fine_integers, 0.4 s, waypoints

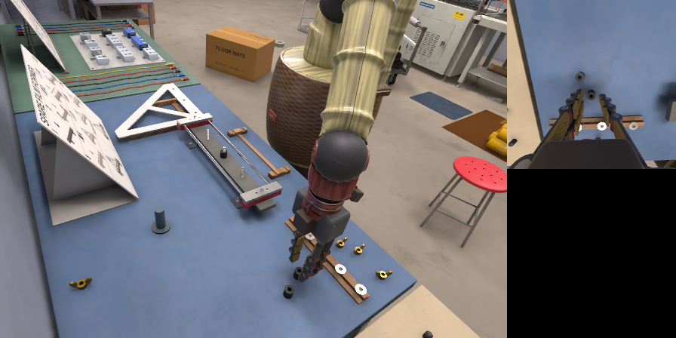R 400 575 51, 0 0 -100, 19 -98 0, 34. Base. Camera 702 879 605, -36 -69 -63, -92 38 11
39997,57537,5090,31237,3000,-14,3363,0,0,0

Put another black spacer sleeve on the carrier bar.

40050,57603,2478,31230,2996,-36,3363,3,11,-1
